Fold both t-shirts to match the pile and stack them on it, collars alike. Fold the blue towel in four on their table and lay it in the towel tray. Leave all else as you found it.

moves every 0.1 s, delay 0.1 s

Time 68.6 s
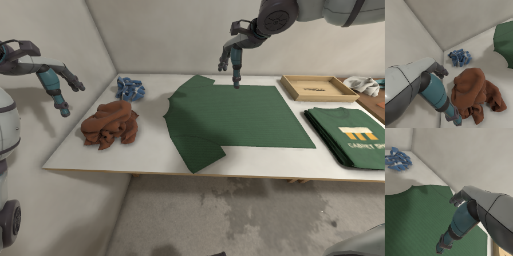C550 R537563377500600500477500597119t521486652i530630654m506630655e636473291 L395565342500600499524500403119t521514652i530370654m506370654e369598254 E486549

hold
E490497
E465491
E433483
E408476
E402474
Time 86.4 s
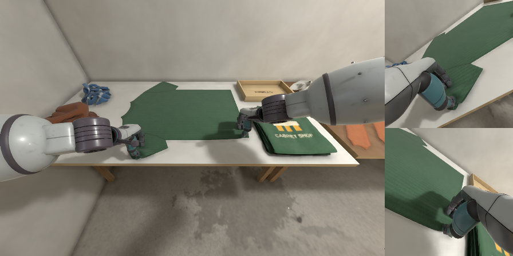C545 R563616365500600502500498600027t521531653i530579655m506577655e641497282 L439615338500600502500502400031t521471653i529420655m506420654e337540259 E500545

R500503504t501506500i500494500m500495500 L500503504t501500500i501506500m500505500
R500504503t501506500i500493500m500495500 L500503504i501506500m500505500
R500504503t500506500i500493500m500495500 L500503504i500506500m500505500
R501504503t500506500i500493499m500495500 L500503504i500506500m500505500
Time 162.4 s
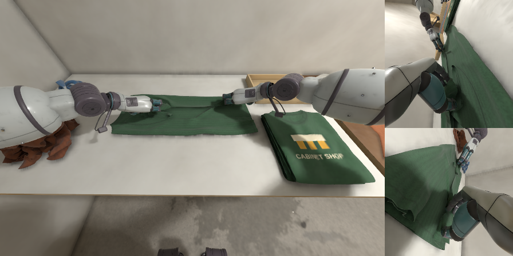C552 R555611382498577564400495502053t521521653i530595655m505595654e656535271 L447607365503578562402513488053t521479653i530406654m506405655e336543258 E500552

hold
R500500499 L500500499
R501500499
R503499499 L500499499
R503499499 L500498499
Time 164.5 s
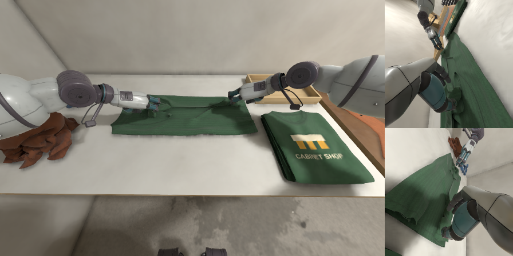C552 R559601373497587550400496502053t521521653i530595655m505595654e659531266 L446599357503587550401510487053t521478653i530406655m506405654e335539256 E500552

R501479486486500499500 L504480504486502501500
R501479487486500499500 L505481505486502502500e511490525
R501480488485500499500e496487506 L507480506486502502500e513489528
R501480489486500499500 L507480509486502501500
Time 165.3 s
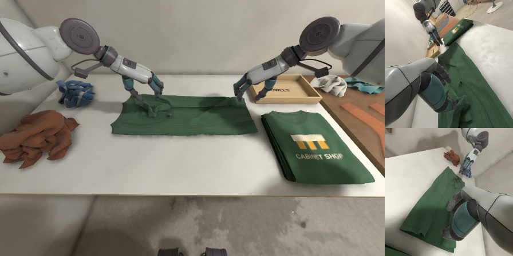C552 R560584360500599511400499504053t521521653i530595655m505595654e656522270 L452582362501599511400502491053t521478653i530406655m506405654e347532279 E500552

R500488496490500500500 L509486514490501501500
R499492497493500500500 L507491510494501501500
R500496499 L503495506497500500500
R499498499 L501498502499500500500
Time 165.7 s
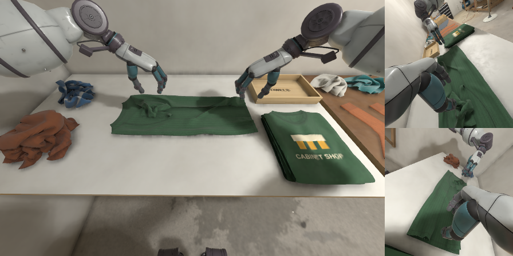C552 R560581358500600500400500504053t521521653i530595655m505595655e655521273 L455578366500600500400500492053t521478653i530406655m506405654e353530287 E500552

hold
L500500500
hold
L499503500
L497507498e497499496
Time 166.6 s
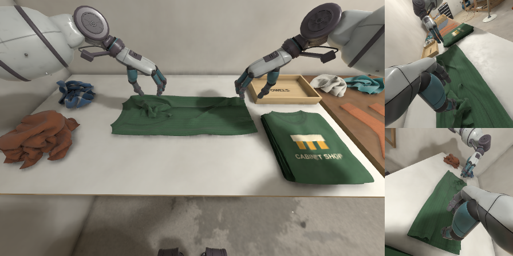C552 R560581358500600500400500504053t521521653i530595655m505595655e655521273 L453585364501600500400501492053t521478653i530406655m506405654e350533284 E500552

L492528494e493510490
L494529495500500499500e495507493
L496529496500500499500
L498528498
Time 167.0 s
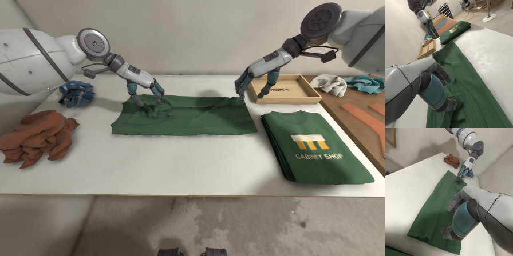C552 R560580358500600500400500504053t521521653i530595655m505595655e655521273 L450596362502600500400502492053t521478653i530406655m506405654e348537281 E500552

L499528499
L500528499
L500524499
L500517500
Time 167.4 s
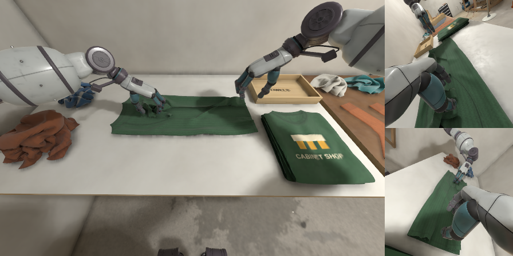C552 R560580358500600500400500504053t521521653i530595655m505595655e655521273 L449607361502600500400502492053t521478653i530406655m506405654e348542280 E500552

L500509500
hold
hold
hold
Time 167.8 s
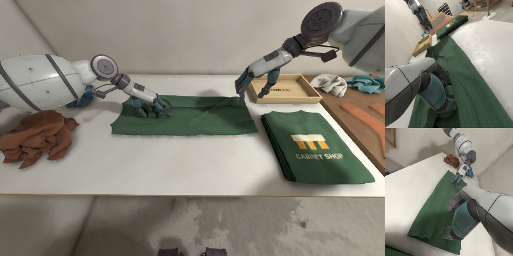C552 R560580358500600500400500504053t521521653i530595655m505595655e655521273 L449611361502600500400502492053t521478653i530406655m506405654e349543280 E500552

Lt500497500i500502500m500502500
Lt500494500i500505500m500505500
hold
Lt500496500i500505500m500505500
Lt500496500i500505500m500505500
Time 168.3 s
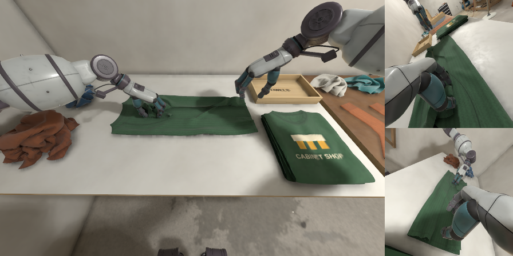C552 R560580358500600500400500504053t521521653i530595655m505595654e655521273 L449611361502600500400502492043t521473653i530410655m506410654e349543280 E500552

Li500505500m500505500
Lt500496500i500505500m500505500
Lt500496500i500505500m500505500
Lt500496500i500505500m500505500
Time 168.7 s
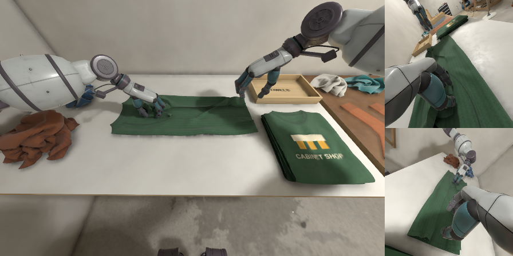C552 R560580358500600500400500504053t521521653i530595655m505595655e655521273 L449611361502600500400502492032t522469653i530417655m506417654e349543280 E500552

Lt500496500i500505500m500505500
Lt500496500i500505500m500505500
Lt500495500i500505500m500505500
Lt500495500i500505500m500505500
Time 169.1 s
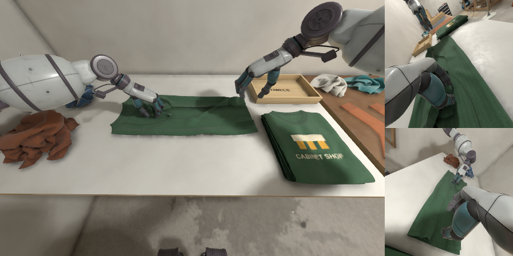C552 R560580358500600500400500504053t521521653i530595655m505595655e655521273 L449611361502600500400502492022t522465653i530422655m506422654e349543280 E500552

Lt500495500i500505500m500505500
Lt499495500i500505500m500505500
Lt499495500i500505500m500505500
Lt500495500i500506500m500505500
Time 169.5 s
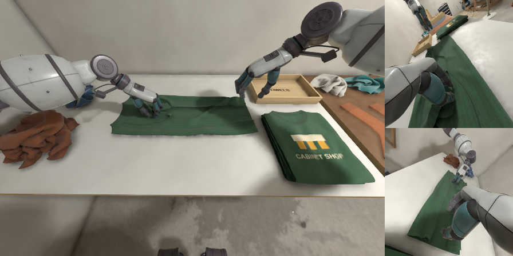C552 R560580358500600500400500504053t521521653i530595655m505595655e655521273 L449611361502600500400502492010t521459653i530428655m506428655e349543280 E500552

Lt500495500i500506500m500505500
Lt500494500i500506500m500505500
Lt500494500i500507499m500505500
Lt500493500m500506500
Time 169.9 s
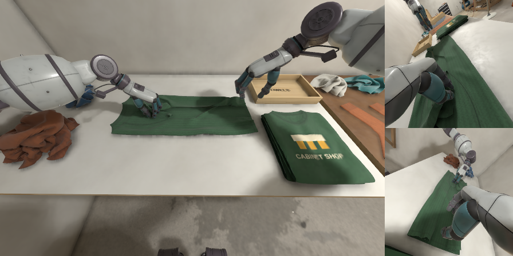C552 R560580358500600500400500504053t521521653i530595655m505595654e655521273 L449611361502600500400502492001t521455654i530433656m506434655e349543280 E500552

Lt500495498m500502499
Lt502480493i499515494m500507496
Lt504467487i498523490m501511494
Lt505459482i498528487m501513493
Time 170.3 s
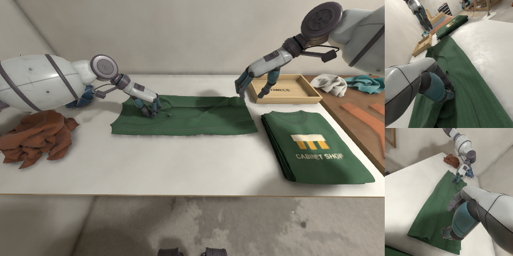C552 R560580358500600500400500504053t521521653i530595655m505595655e655521273 L449611361502600500400502492000t521454654i531435655m506437654e349543280 E500552

hold
hold
Lm502512494
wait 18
L499496498
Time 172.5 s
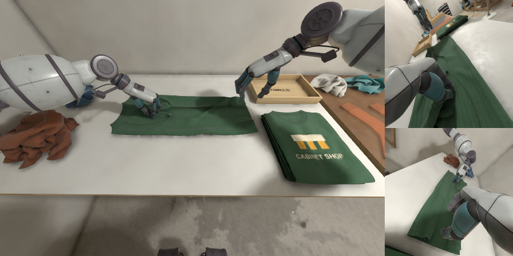C552 R560580358500600500400500504053t521521653i530595655m505595655e655521273 L449611361502600500400502492000t519453654i530436655m505437655e349543280 E500552

L498492496e497493497
L496487493
L495486490501500500500
L494490488503500500500
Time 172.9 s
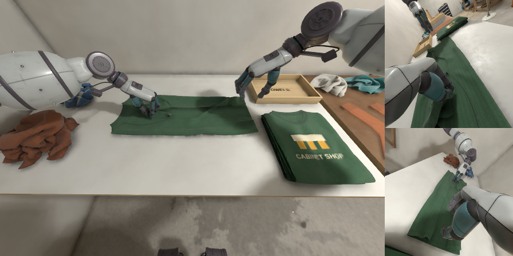C552 R560580358500600500400500504053t521521653i530595655m505595655e655521273 L448606358502600501400502492000t519453654i530436655m505437655e346540278 E500552

L494496488506500500500
L495500488507500499500
L495501488508500499500
L496502488509500500500
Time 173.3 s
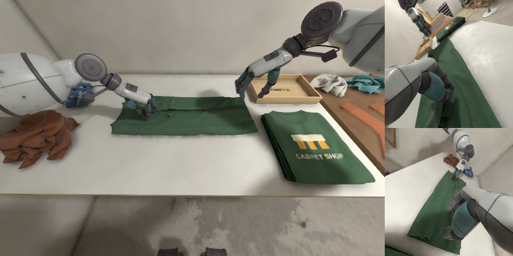C552 R560580358500600500400500504053t521521653i530595655m505595655e655521273 L446605354503599510400504492000t519453654i530436655m505437655e342539270 E500552

L496502489509500500500
L496503490508500500500
L497504491508500500500
L498504492506500500500
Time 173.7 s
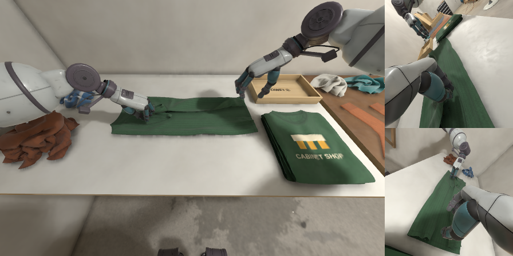C552 R560580358500600500400500504053t521521653i530595655m505595655e655521273 L444606350502597522400504492000t519453654i530436655m505437655e338539262 E500552

L499503495504500499500
hold
hold
L500500500
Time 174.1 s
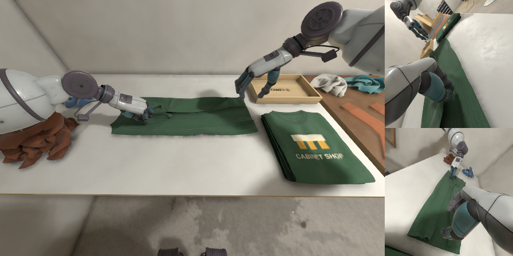C552 R560580358500600500400500504053t521521653i530595655m505595654e655521273 L444607349503597526400505492000t519453654i530436655m505437655e337540260 E500552

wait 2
L500502501
L500505503
L500507504
L500508504
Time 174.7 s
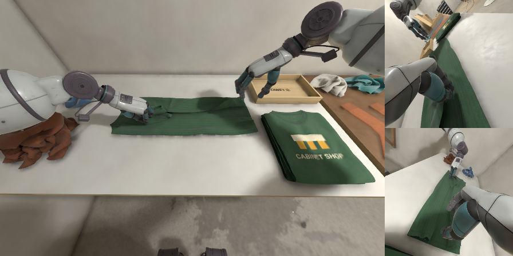C552 R560580358500600500400500504053t521521653i530595655m505595654e655521273 L444608350503597526400505493000t519453654i530436655m505437655e337540261 E500552

Le501499502
hold
L500500500501500501500
hold
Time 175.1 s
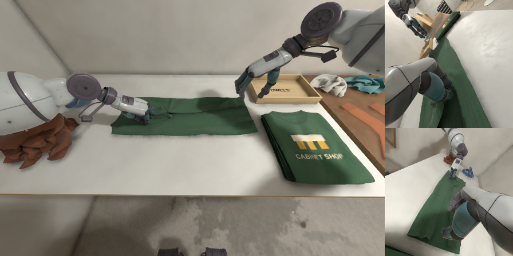C552 R560581358500600500400500504053t521521653i530595655m505595655e655521273 L444610351503597526400505493000t519453654i530436655m505437655e337540261 E500552

L500500500500500500500
hold
hold
hold
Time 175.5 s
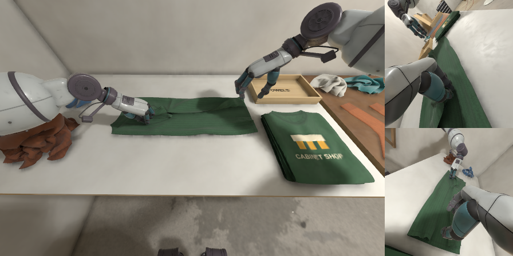C552 R560581358500600500400500504053t521521653i530595655m505595654e655521273 L444611351503596526400505493000t519453654i530436655m505437655e337540261 E500552

Lt505472488i499517492m501504496
Lt503501498i500491500m500486500
Lt501527500i499472500m500471501
Lt501533501i498469500m500468501
Lt501530500i498478499m501478500
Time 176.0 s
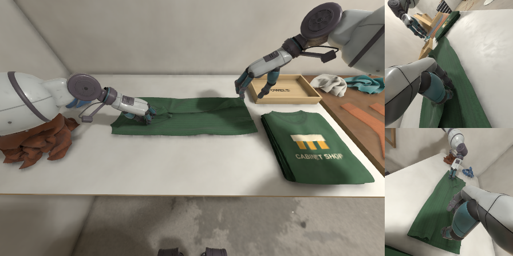C552 R560581358500600500400500504053t521521653i530595655m505595655e655521273 L444611351503596526400505493026t521464654i531420656m505417655e337540261 E500552

Lt500512499i499487499m501489499
hold
hold
Lt500499500i500499500
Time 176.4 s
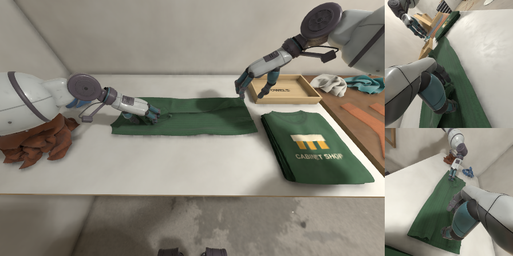C552 R560581358500600500400500504053t521521653i530595655m505595655e655521273 L444611351503596526400505493063t521484653i530401655m506401654e337540261 E500552

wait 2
L500499500
hold
L500499500
L500499500
L500498500
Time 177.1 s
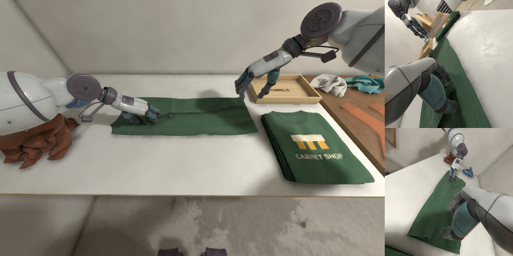C552 R560581358500600500400500504053t521521653i530595655m505595654e655521273 L444610351503596526400505493062t521483653i530401655m506401654e337540261 E500552

hold
L500498500
L500496499499500500500
L500492497498500500500
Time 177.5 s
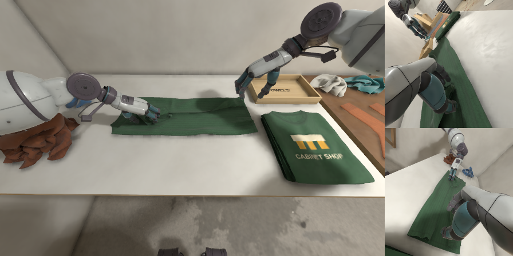C552 R560581358500600500400500504053t521521653i530595655m505595654e655521273 L444609351503597526400505493062t521483653i530401655m506401654e337540261 E500552

L500484496496500500500
L500476495495500500500
L500471497494500500500
L501472500493501501500e503489509
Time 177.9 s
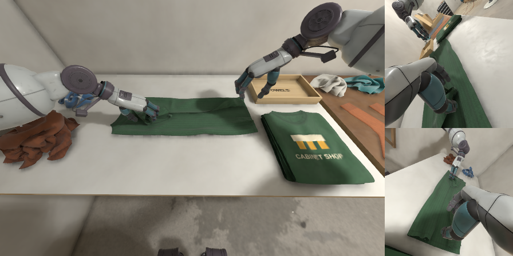C552 R560581358500600500400500504053t521521653i530595655m505595654e655521273 L444602349503598521400505492062t521483653i530401655m506401654e337538261 E500552

L504472505494501501500
L507473508494502501500
L509475511494502501500
L511475515494501501500
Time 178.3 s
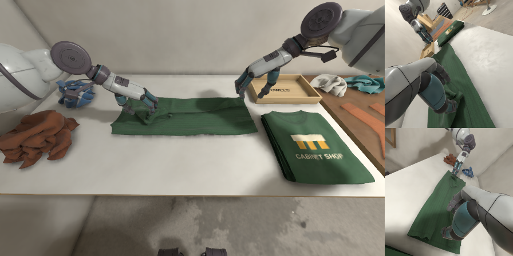C552 R560580358500600500400500504053t521521653i530595655m505595655e655521273 L446590350502599512400503494062t521483653i530401655m506401654e340534268 E500552

L515476519495501501500
L517476522495501501500e521489534
L518479525495501502500
L519482527495501502500
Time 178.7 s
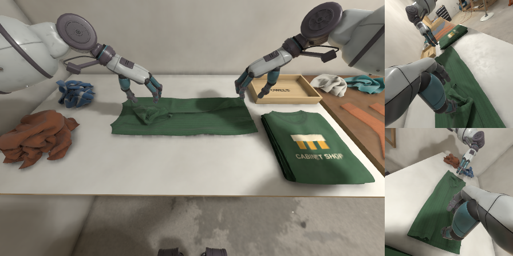C552 R560580358500600500400500504053t521521653i530595655m505595655e655521273 L451582357502600506400502495062t521483653i530401655m506401654e346532277 E500552

L516486523497501501500
L511491516498501500500
L505496508
hold
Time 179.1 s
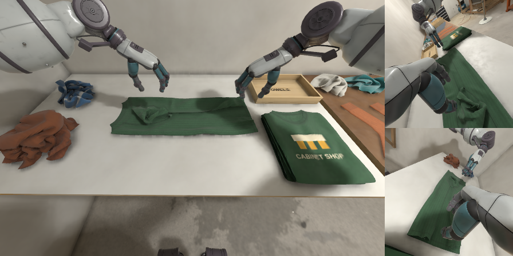C552 R560580358500600500400500504053t521521653i530595655m505595655e655521273 L457575366500600500400500497062t521483653i530401655m506401654e355529289 E500552

hold
hold
R501500499 L503500502t500499500i500501500m500501500
R501500498t500499500i500502500m500502500e501496500 L506500504m499500500
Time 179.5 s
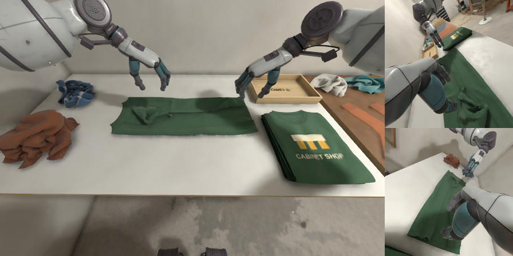C552 R560580358500600500400500504053t521521653i530595655m505595655e655521273 L458575366500600500400500497062t521483653i530401655m506401654e355529290 E500552

R501500496 L512500507t500493500i500504500m500502500
R501500494i500501500 L516501509t500499500i500501500m500501500
R501501492t500499500 L524501513t500497500i500502500m500502500e517497518
R502502490 L530501516t500501500m500502500e522496522
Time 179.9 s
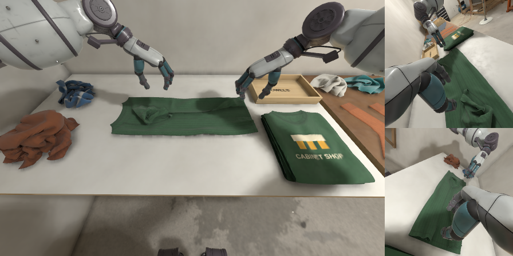C552 R560580356500600500400500504056t521521653i530596655m505596655e656520271 L463576369500600500400500497057t521480653i530403655m506402654e360529295 E500552

R502502489500500501500 L536501519e526498525
R502503487 L539503520500500499500e529501526
R502503488 L541503520e532501527
R502503489 L541502519501500499500e532500525
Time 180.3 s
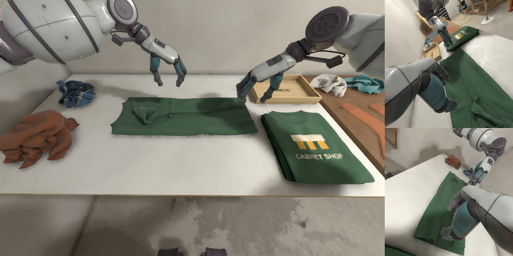C552 R561582352499600500400499504056t521520653i530596655m505597655e658521267 L478577377501600499400501497056t521480653i530404655m506404654e372529306 E500552

R502505489499500501500 L541504516e530501522
R501504490 L541504515e530501520
R501505492 L541505514501500499500e532502520
R502505494500500501500 L541505513e533502519
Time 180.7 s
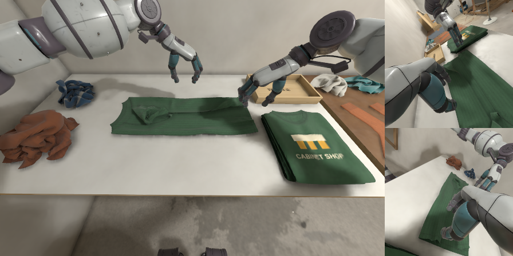C552 R562583347498600500400498504056t521520653i530596655m505597655e660522264 L495578384501600499400501497056t521480653i530404655m506404654e386529316 E500552

R502506495 L540506511e532502517
R501506496 L541506508e531502515
R500506498 L542507506e533502515
R500506499 L543508505e532503513
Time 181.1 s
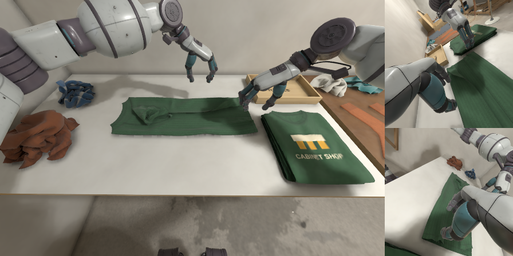C552 R562585345498600500400498504056t521520653i530596655m505597655e660523262 L512580388502600499400502497056t521480653i530404655m506404654e400530323 E500552

R501506499 L545509506e534503512
R501508499 L547510505e537504512
R501508499 L548512504e539504511
R501510499 L547515503e538506509
